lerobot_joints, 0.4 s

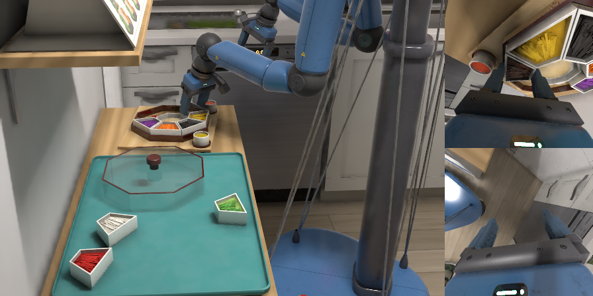R joints 12 -22 136 0 -93 108, 359 -275 917, 35 -8 -93, 81 -48 34, 94. L joints -25 1 99 3 -79 -9, 476 17 832, 30 -21 -93, 56 83 0, 56. Torso joints 717. Base. Camera -9 1533 1479, 22 -87 -44, -97 -25 0
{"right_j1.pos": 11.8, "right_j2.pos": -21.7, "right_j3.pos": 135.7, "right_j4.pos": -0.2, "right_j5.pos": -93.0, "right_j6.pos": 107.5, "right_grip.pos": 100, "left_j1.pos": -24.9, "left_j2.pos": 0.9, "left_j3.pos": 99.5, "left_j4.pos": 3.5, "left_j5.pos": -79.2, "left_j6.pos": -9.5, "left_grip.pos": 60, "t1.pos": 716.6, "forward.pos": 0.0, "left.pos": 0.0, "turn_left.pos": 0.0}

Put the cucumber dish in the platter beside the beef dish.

{"right_j1.pos": 11.8, "right_j2.pos": -21.7, "right_j3.pos": 135.7, "right_j4.pos": -0.2, "right_j5.pos": -93.0, "right_j6.pos": 107.5, "right_grip.pos": 100, "left_j1.pos": -24.9, "left_j2.pos": 0.9, "left_j3.pos": 99.4, "left_j4.pos": 3.6, "left_j5.pos": -79.1, "left_j6.pos": -9.5, "left_grip.pos": 76, "t1.pos": 716.5, "forward.pos": 0.0, "left.pos": 0.0, "turn_left.pos": 0.0}
